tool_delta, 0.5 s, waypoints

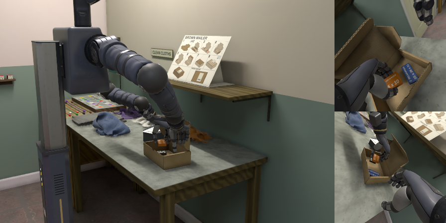R 42 498 1406, 4 98 17, 20 -17 96, 55, tips 15 11 125, 21 82 125, 4 82 125, -12 82 122, -27 84 109. L -23 552 1611, -1 100 0, -99 -1 -13, 36, tips 15 -18 125, 21 -69 125, 4 -69 125, -12 -69 122, -27 -66 110. Base. Camera 651, 0 24 97, 100 0 0

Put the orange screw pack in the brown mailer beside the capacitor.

R500500500500500500501t500499500i500500500m500500500r500500500l500500500 L491477564501500500485t499486498i500508498m500503499r500503499l500500500 B500500500
